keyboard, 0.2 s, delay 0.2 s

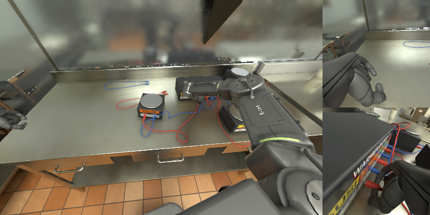R 240 541 611, -6 92 39, 99 1 13, 2, tips 15 29 90, 17 48 91, 5 38 53, -8 36 47, -18 35 43. L -513 354 274, 41 84 36, 64 2 -77, 10, tips 15 -24 90, 14 -56 92, 5 -36 62, -9 -34 55, -18 -33 50. Base. Head -20 45. Camera 563, 0 71 71, 100 0 0

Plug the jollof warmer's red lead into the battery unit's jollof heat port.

R> a1 w3 i1 e1 x1 thumb 0 2 -2 index 1 -2 -3
